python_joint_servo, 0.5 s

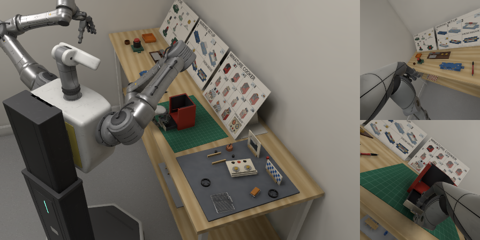R joints 112 24 -115 122 -116 85 -26, 481 -81 29, 15 -9 -98, 86 -47 18, 12, tips 16 36 134, 25 64 135, 7 64 135, -11 47 60. L joints 67 102 -24 137 94 -96 74, 465 381 378, 0 0 -100, -95 -32 0, 104, tips 9 10 133, 25 -112 135, 6 -113 135, -11 -113 131. Torso joints 623. Base. Camera -575 -926 1148, 64 44 -63, 59 -81 3
right.servo_j([1.956, 0.419, -2.013, 2.135, -2.033, 1.484, -0.448])
right.gripper.move(0.012)
right.move_thumb(0.016, 0.036, 0.134)
right.move_index(0.025, 0.064, 0.135)
right.move_middle(0.007, 0.064, 0.135)
right.move_ring(-0.011, 0.047, 0.060)
left.servo_j([1.170, 1.776, -0.424, 2.383, 1.649, -1.682, 1.297])
left.gripper.move(0.104)
left.move_thumb(0.009, 0.010, 0.133)
left.move_index(0.025, -0.112, 0.135)
left.move_middle(0.006, -0.113, 0.135)
left.move_ring(-0.011, -0.113, 0.131)
torso.move(0.623)
base.move(0.000, 0.000, 0.000)

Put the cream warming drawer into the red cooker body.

right.servo_j([1.953, 0.473, -2.044, 2.104, -2.067, 1.437, -0.511])
right.gripper.move(0.000)
right.move_thumb(0.015, 0.052, 0.129)
right.move_index(0.024, 0.055, 0.132)
right.move_middle(0.007, 0.057, 0.131)
left.servo_j([1.169, 1.777, -0.423, 2.383, 1.649, -1.681, 1.296])
